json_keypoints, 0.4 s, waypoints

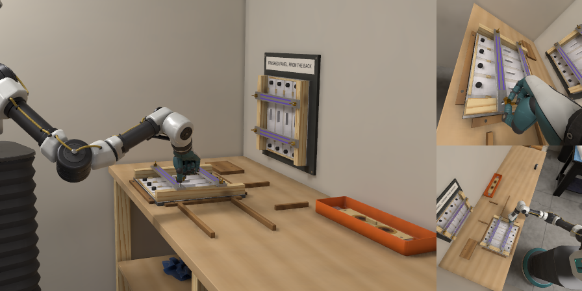R 508 -423 64, 1 0 -100, 76 65 1, 2, tips 18 34 106, 18 57 108, 6 44 66, -10 42 59, -21 41 53. Base. Camera -532 -1853 509, 63 76 -18, 77 -64 1
{"arm": {"points": [507.7, -423.1, 183.7, 500.0, -430.1, 63.7, 516.8, -415.5, 63.8], "thumb": [18.0, 33.7, 106.0], "index": [18.4, 57.4, 107.7], "middle": [6.5, 44.4, 66.0], "ring": [-9.9, 41.7, 59.1], "little": [-21.1, 40.5, 53.4]}, "base": [0.0, 0.0, 0.000]}

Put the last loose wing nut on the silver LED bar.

{"arm": {"points": [507.3, -422.3, 172.5, 500.4, -428.5, 52.4, 515.5, -415.5, 52.6], "thumb": [18.0, 35.3, 105.1], "index": [18.9, 54.2, 106.0], "middle": [6.5, 44.4, 65.7], "ring": [-10.0, 42.1, 58.6], "little": [-20.8, 40.5, 53.1]}}
